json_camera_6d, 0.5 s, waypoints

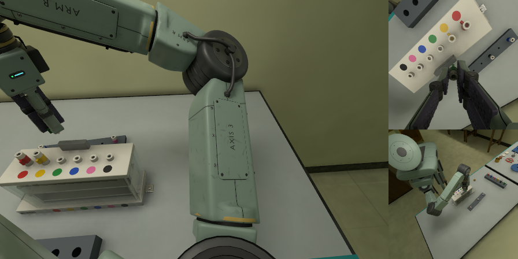R -289 -14 361, 0 69 72, -80 -43 41, 13. Base. Head 26 46. Camera 481, 0 -69 -72
{"arm": {"position": [-0.289, -0.014, 0.361], "rotation": [-0.595, 0.578, -0.559, -0.804, -0.431, 0.411], "gripper": 0.013}, "base": [0.000, 0.000, 0.000], "head": [0.453, 0.803]}

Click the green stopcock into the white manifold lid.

{"arm": {"position": [-0.283, 0.026, 0.347], "rotation": [-0.028, 0.719, -0.695, -1.000, -0.019, 0.021], "gripper": 0.007}, "base": [0.000, 0.000, 0.000], "head": [0.454, 0.803]}
